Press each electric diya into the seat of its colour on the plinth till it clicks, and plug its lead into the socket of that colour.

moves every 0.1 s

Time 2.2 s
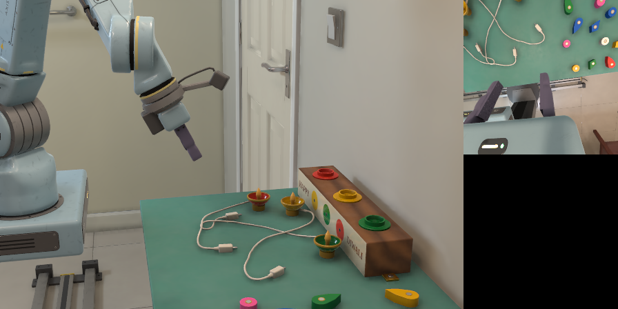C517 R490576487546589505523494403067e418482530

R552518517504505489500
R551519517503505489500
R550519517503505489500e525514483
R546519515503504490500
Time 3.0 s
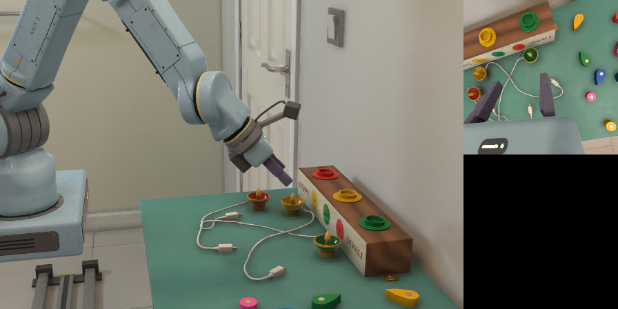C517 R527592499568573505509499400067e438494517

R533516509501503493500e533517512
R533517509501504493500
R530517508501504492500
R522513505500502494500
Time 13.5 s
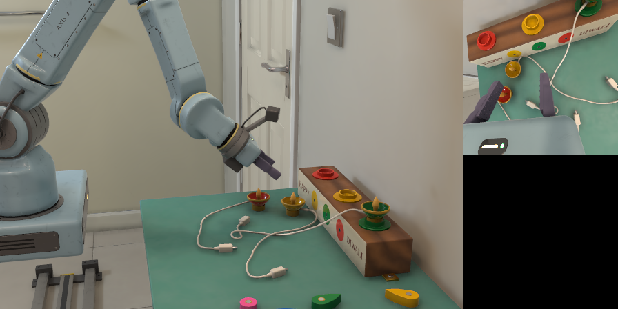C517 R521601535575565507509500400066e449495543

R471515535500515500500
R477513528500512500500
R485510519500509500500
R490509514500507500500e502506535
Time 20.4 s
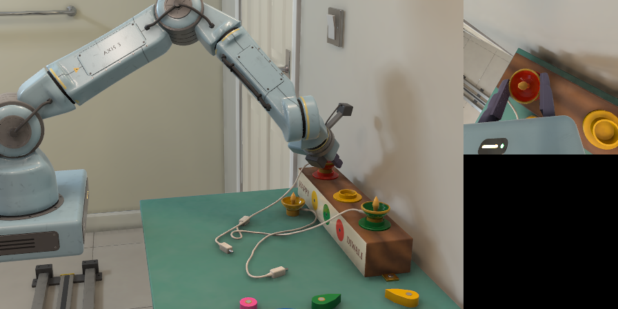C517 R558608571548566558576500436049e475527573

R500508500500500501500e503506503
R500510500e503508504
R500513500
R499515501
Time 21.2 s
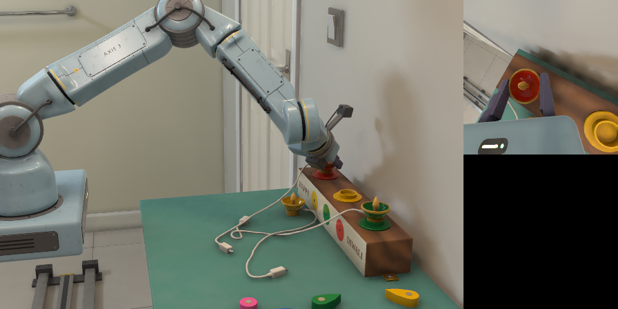C517 R558609571548565559576502435049e476528573

hold
hold
hold
R500501500499500501513
hold
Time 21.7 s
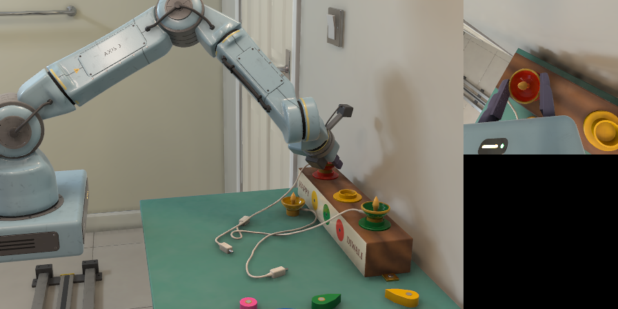C517 R558609571548566558576501435049e475528574

hold
hold
hold
hold
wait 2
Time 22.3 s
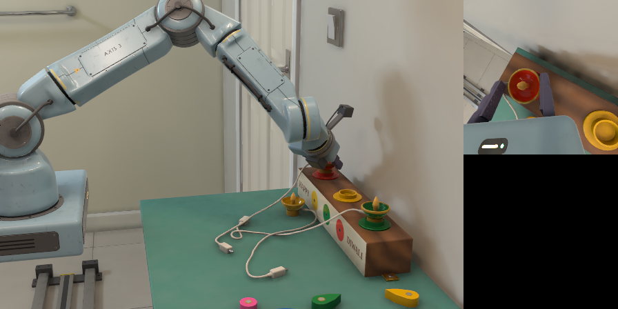C517 R558609571548567557576501435062e475528574

R500496497
R499490493
R494481488
R486477484500502500500
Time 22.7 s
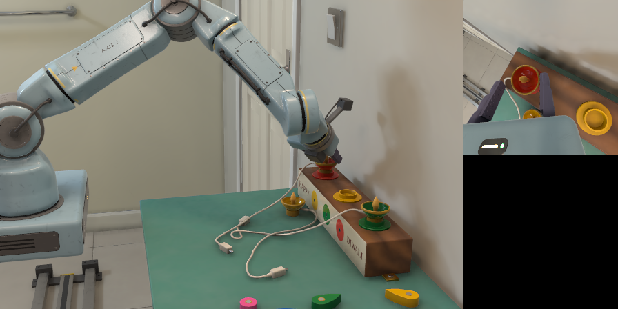C517 R557603567548566557576501435062e474525572

R473486477500507499500
R463501472501512499505
R459515471501514500500e489486501
R462524473500514500500
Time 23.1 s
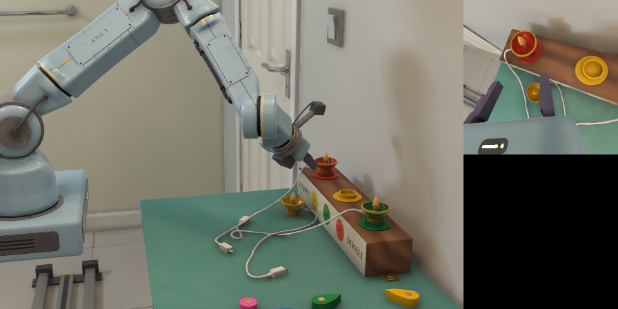C517 R541605556558566549564501423067e468516571

R470526478500513499500
R476525482500511500500
R485519489500507500500
R492512494500504500500
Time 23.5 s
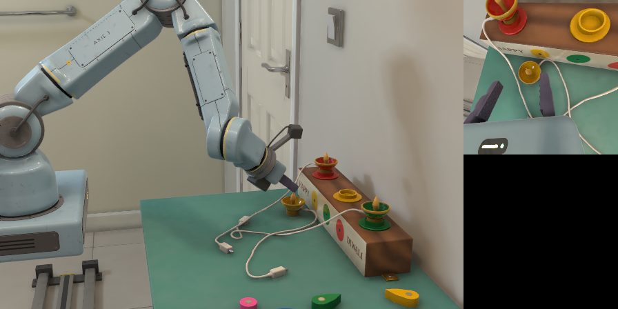C517 R532614549565565540552500415067e469518571

R497507497
hold
hold
hold
R501502501500502500491
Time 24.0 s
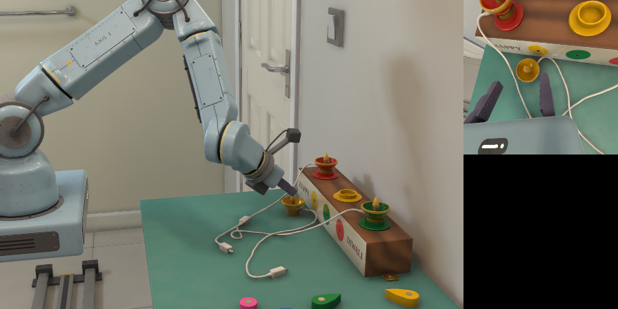C517 R532615549565565539551500414067e470519571

R502506502500505500500
R504512505500509500500
R506516506500511500500
R509519508499508500500
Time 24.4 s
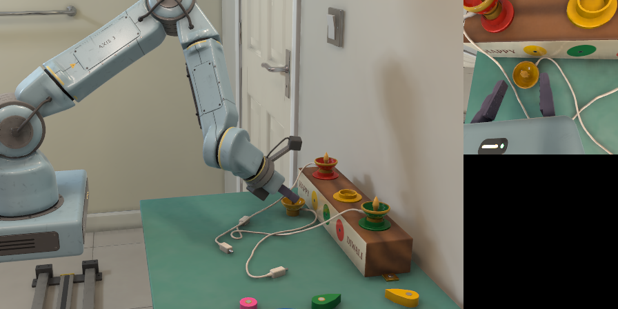C517 R534621551569565530540500408058e471523577

R511519508499505500500
R510514507500502500500
R506508506
R503503503
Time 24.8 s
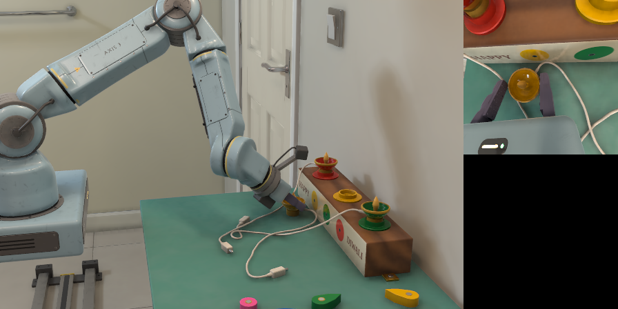C517 R537626553570565528537500407058e473529581

hold
hold
R500500500500500500479
hold
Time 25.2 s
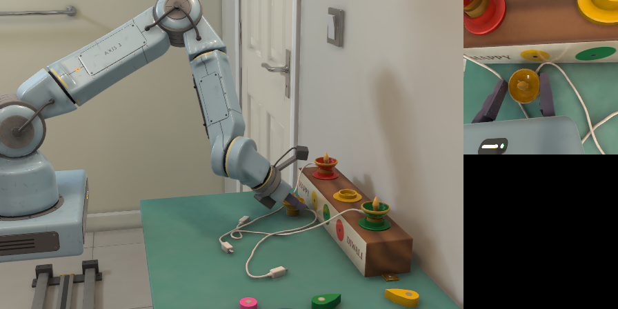C517 R537626554570565528537500407053e473529581

hold
hold
hold
hold
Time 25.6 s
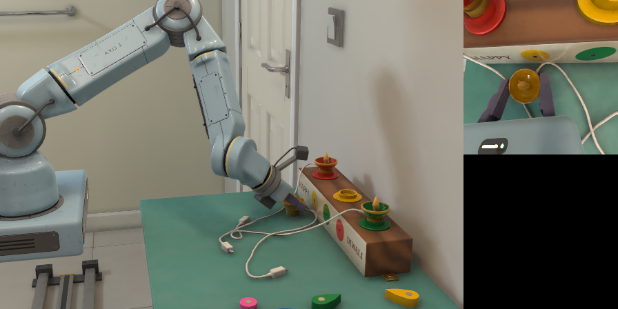C517 R537626554570565528537500407049e473529581

hold
hold
R500495500
R499488499500502500500
R497480497500507500500
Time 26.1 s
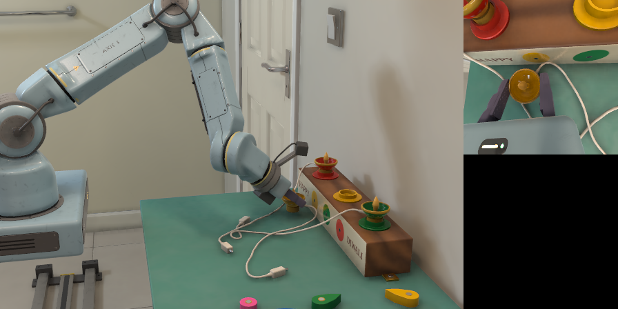C517 R537623553571565527535500406049e472527581

R496475495500512500500
R495472492500516500500
R494472490500519500500
R496472489500520500500
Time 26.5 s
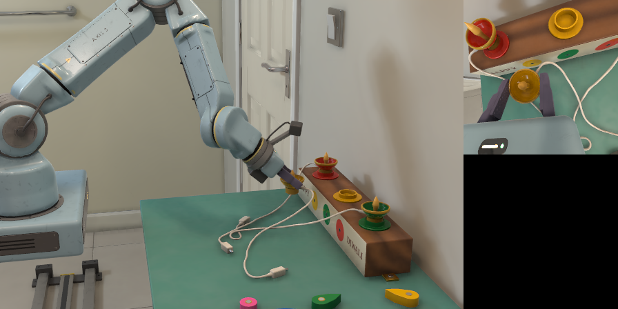C517 R535611550575565509511500401049e463517586

R498472487500520500500
R503474484500519500500
R508479482500519500500
R516487482500520500500
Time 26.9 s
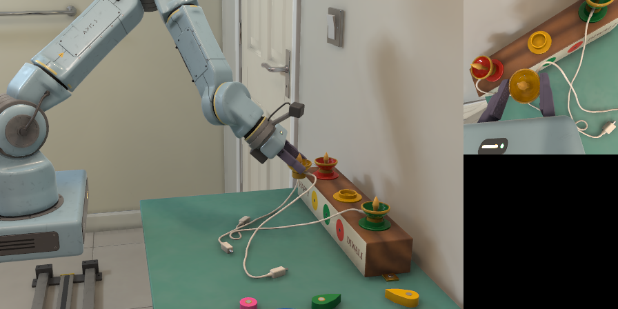C517 R537601543574565487482501402049e456511588

R522494484499520500500
R526500486499519500500
R527504489500519500500
R527506492500519500500
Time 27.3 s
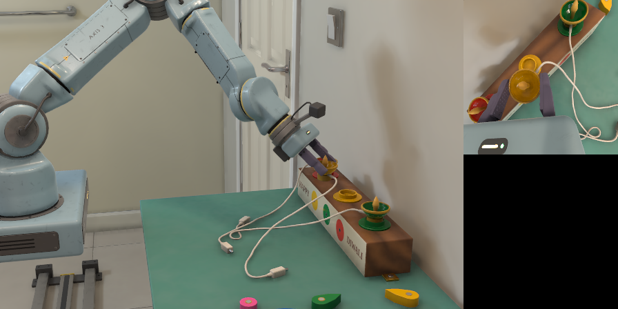C517 R547601537568566468457500410049e460515589

R525506494500517500500
R518508496500510500500
R510508497500504500500
R504505498
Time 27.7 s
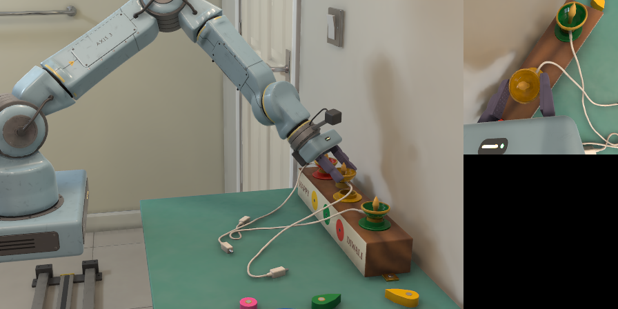C517 R555604535562566457442500418049e465522588

hold
hold
R503502498
R505504497
R505504497
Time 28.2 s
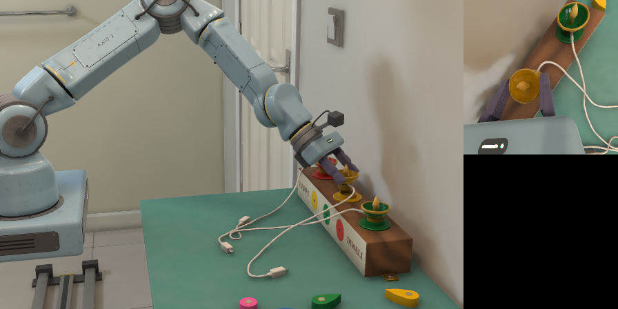C517 R556605534562566457443500418049e467523588

R503502498500500499500
R502502499
R501504500
R500505500
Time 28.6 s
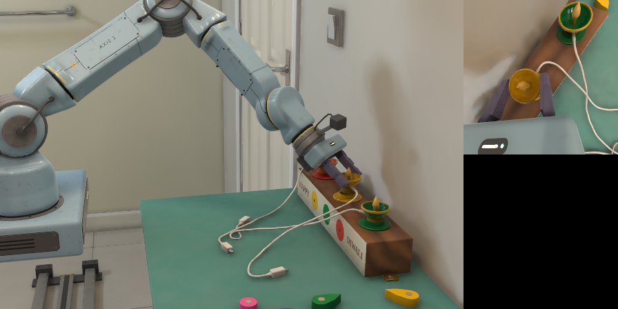C517 R557606534562565457443501418049e468525588

R499506500
R500507500
R500507500
R500507500
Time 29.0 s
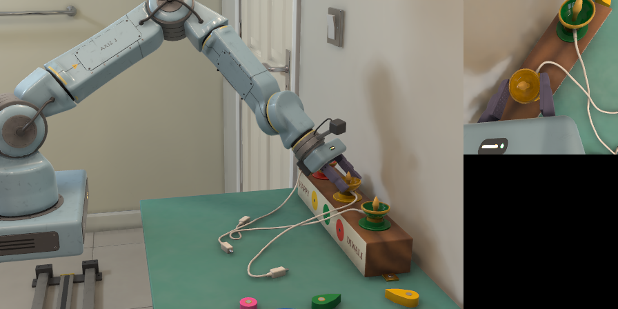C517 R557608534563565457443501418049e468527589

R500510500
R500512500
R500515500
hold
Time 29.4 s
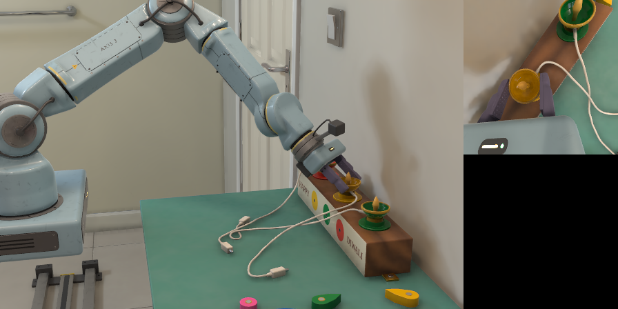C517 R557609534564564457443502418049e469528590

hold
hold
R500507500
R499501500
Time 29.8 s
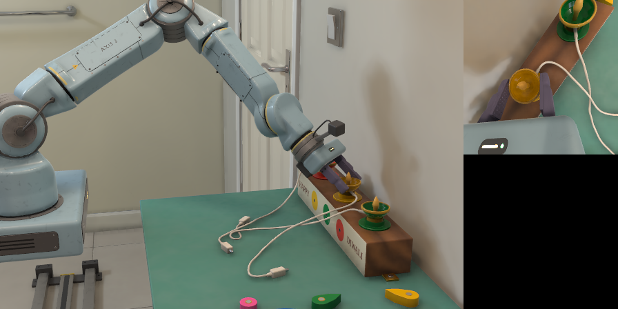C517 R557609534564564458443503418049e469528590

hold
hold
hold
R500500500500500500500
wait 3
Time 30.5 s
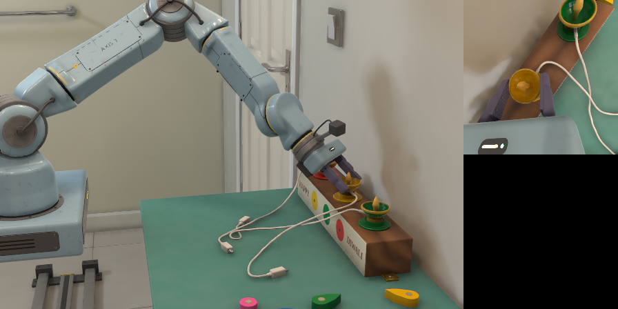C517 R557609534564565458443502418049e469527589

R500500500500500500513
hold
hold
hold
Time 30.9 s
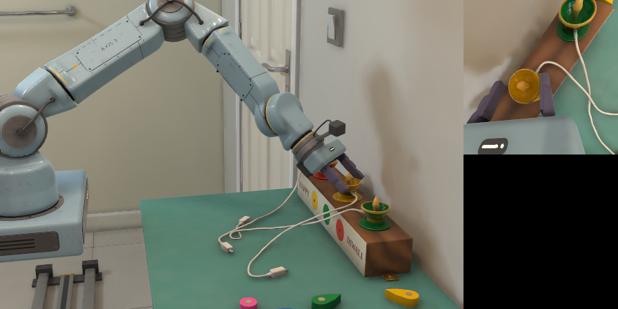C517 R557609534564565458443502418062e469527589

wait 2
R497497500499500501500
R493492500499501502500
R488483502
R482478504
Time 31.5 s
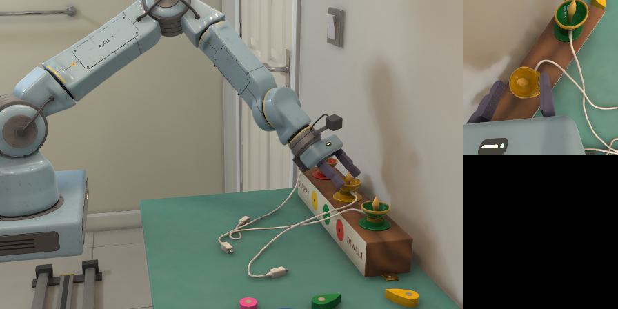C517 R554605534562565457442500418062e466523589

R469482499500504500500
R457491492500508501466
R450500487500510501500
R449505486501510501500e484501524
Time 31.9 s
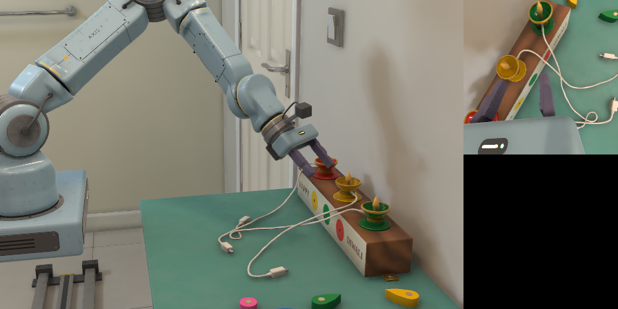C517 R538600531557566451435500424054e457517596

R449511486501511501500
R450514487500511502500
R451517487500510501500
R451520487501510501500
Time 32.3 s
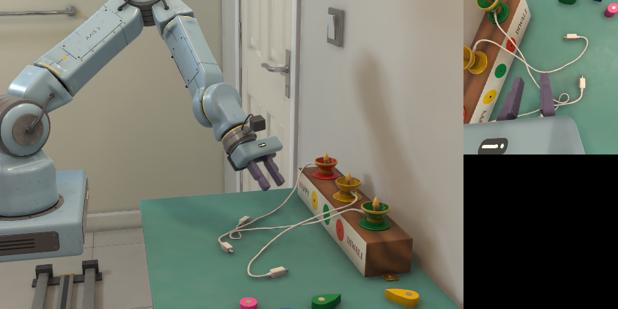C517 R516606526549567444424500435028e453521606

R453523487501510501500
R456525488501510501500e505530519
R464524491500509501500e506533519
R473521493500507501500e506528514
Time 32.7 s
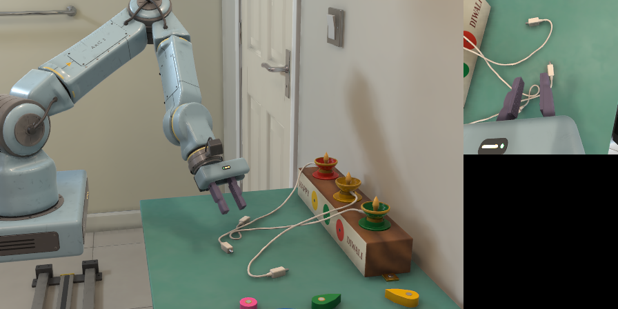C517 R497616521540568438416500446028e454533614

R482517495501505501500
R490511497501503501500
R495505498
hold
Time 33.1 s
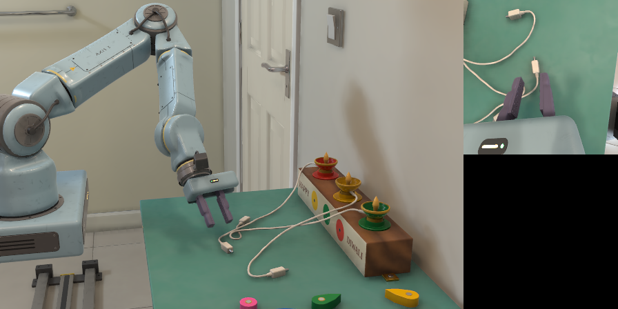C517 R492621519536569437413500450028e456538616

hold
hold
R503503497
R505508493
R508516488
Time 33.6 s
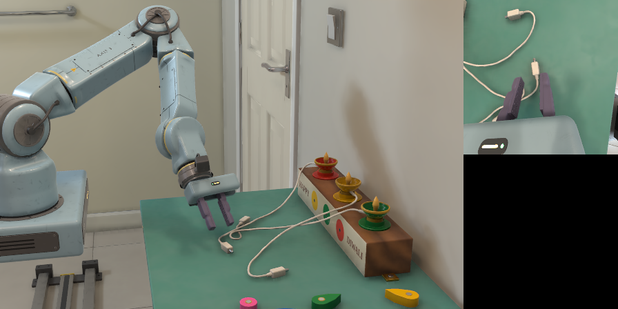C517 R493622518536569437413499450028e458540615

R510520486499500499500
R510519490
R506513497500500500500
R503507500
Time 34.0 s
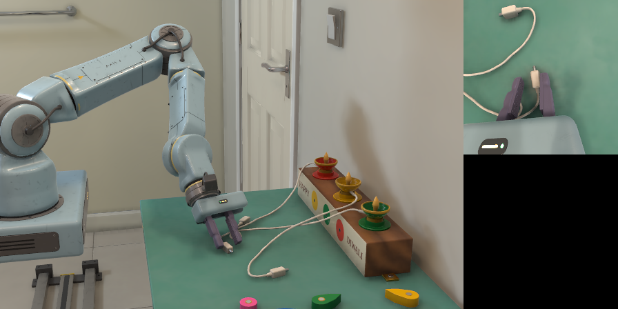C517 R496630514536568437413500450028e464550613

hold
hold
R500499501500500500472
hold
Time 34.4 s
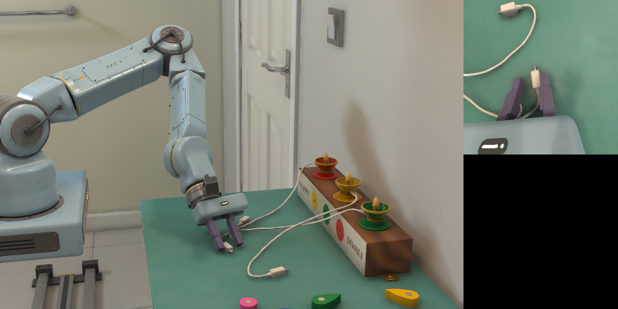C517 R497630514536569437413500451028e464550613

R500500500
hold
hold
hold
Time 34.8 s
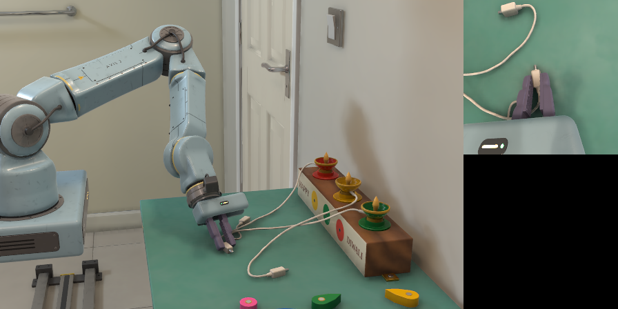C517 R497630514536569437413500450012e464550613

hold
hold
R500495500
R502490499500498500500
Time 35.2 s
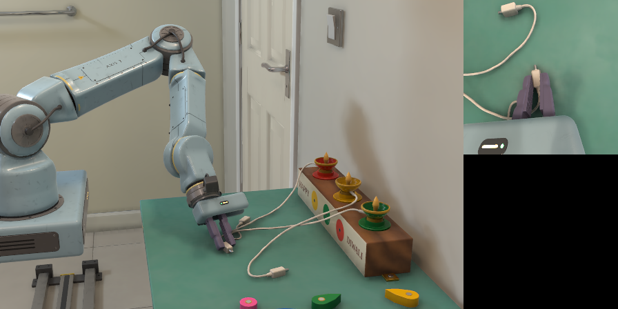C517 R497629514536569437413500451012e464550613

R509488497500493500500
R517489496500487500500
R522491494500484500500
R524493494500482500500
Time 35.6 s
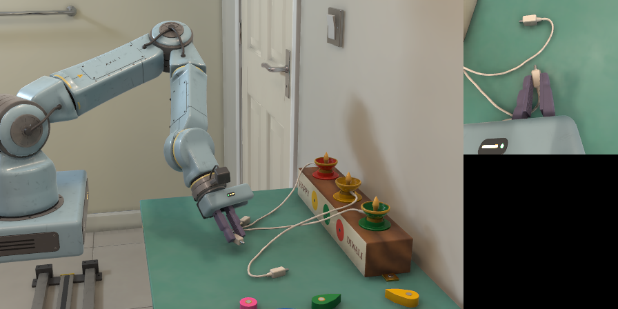C517 R503625512546569443422499437012e466548610

R525495494500481500500
R524496495500481499500
R524496496500481499500
R525496496500481500500
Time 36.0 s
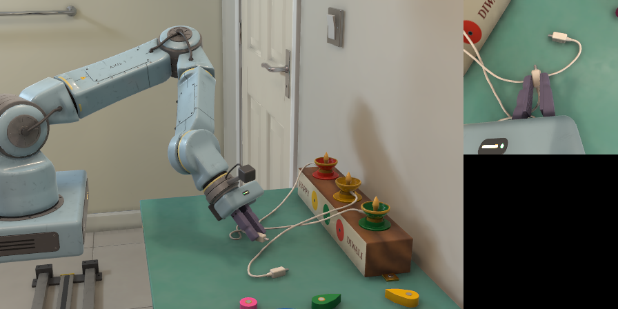C517 R514623510560568458443499417012e472550603

R525497497500481500500
R525498499500481500500
R524499500500481500500
R524500501501481500500
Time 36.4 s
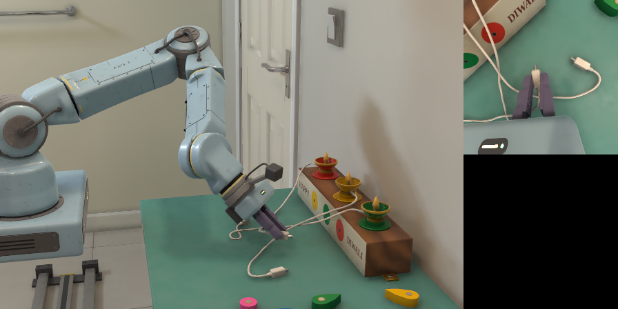C517 R524622510569569477469499405012e477549592

R525500503501481500500
R524500505500481500500e509500478
R523500507500481500500e508501480
R522500509500481500500
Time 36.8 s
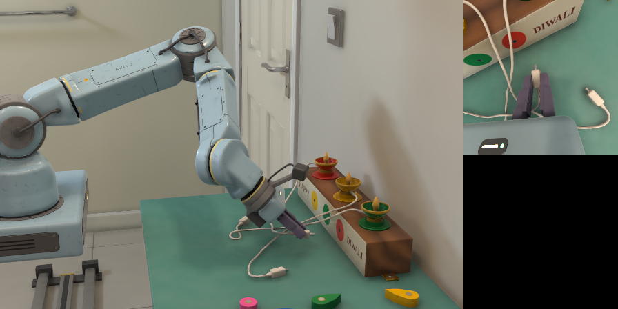C517 R535622512573569498497499400012e481548583

R522500511500483500500
R521501511500485500500
R517502508501490500500
R512503504501495499500
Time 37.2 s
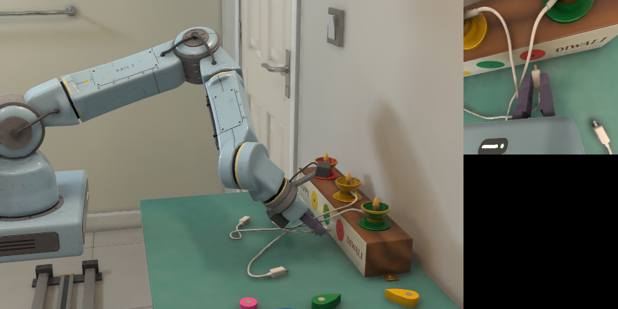C517 R544623516571569513519500402012e483548576

R506502502
hold
hold
R502501500
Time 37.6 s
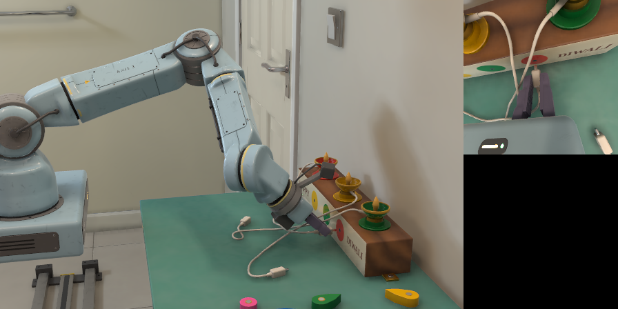C517 R545623516572568515520500402012e484549576

R505502501
R506501501
R506500501
R506500501
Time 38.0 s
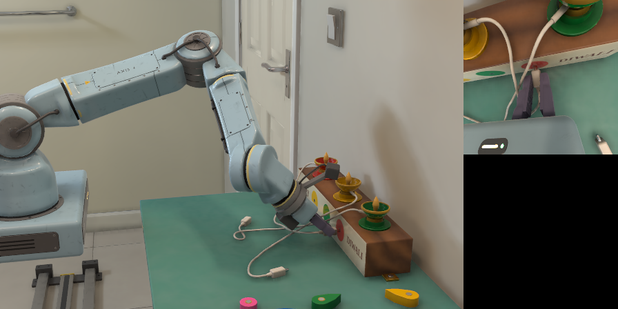C517 R547624517571568515520500402012e484550576

R506500502
R508501502e501506503
R509501502
R510501502
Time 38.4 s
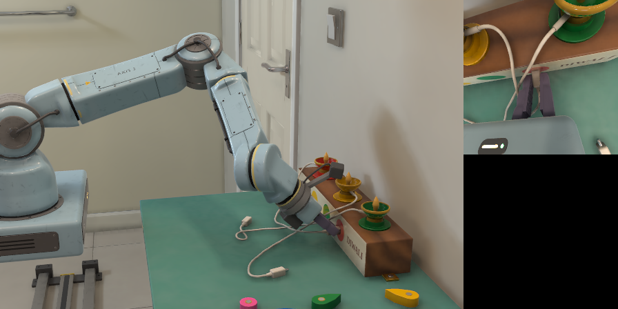C517 R549623517571569515520500402012e484551576

R509501502
hold
hold
R504501501
R500500500
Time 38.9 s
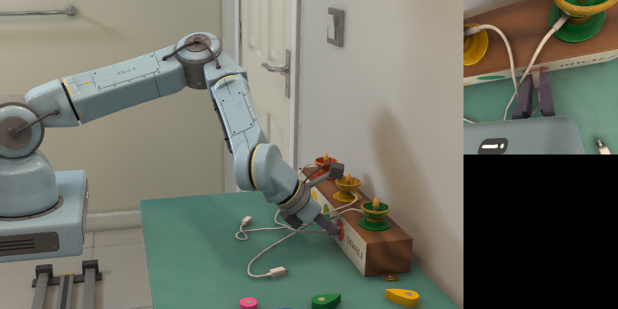C517 R549623517571569515520500402012e484551576

hold
hold
R501500500
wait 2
R501500500500500500512
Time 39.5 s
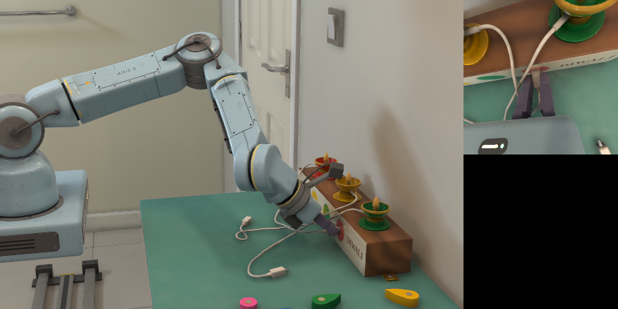C517 R549623517572568515520500402012e484551576

hold
hold
hold
hold
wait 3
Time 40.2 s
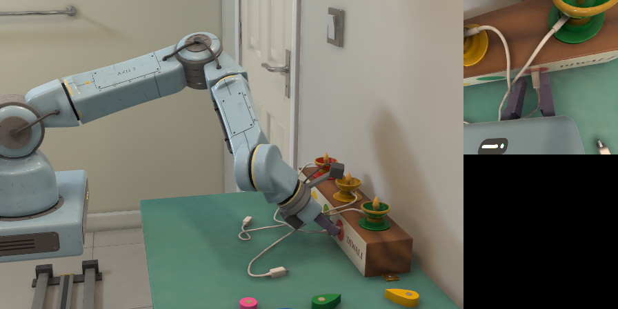C517 R549623517572568515520500402024e484551576

R497497498
R493493495
R486485494
R480479495500499500500
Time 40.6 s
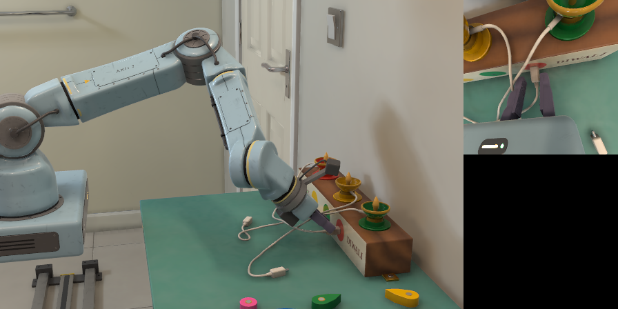C517 R546620515572568515520500402024e483547575

R478477501500494500500
R480479507500488501500e492474492
R480485512500484501500e492476489
R479491516500482500504e493479487
